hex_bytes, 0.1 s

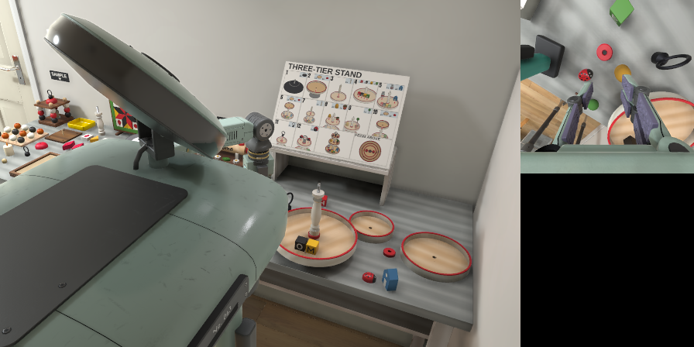R 3 715 1113, 0 100 -1, 96 0 29, 47. Base. Camera 816, 1 49 87, 100 -1 0

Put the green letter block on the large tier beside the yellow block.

8888338167FE8047149C0800800800
